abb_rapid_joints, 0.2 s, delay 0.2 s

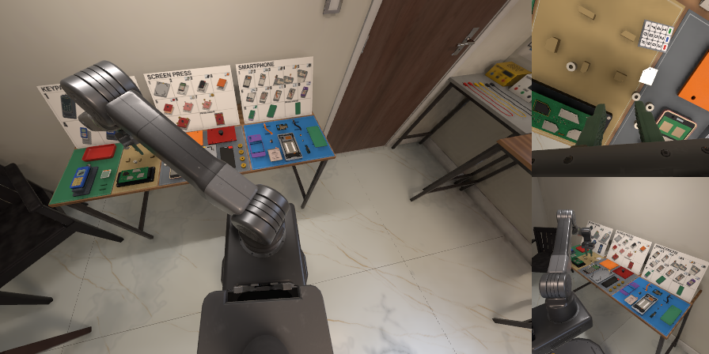R joints -57 66 48 0 65 17, 485 538 864, 0 0 -100, 64 -76 0, 36. Torso joints 488. Base. Camera -100 -1 1514, 52 -3 -85, -6 -100 0
MoveAbsJ [-57.0,66.5,48.3,0.3,65.1,16.7], vmax, fine, tool0;
g_MoveTo 36.4;
Set_torso [487.8];
Set_base [0.0,0.0,0.0];

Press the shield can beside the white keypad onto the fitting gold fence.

MoveAbsJ [-52.8,70.8,45.2,0.0,64.0,35.2], vmax, fine, tool0;
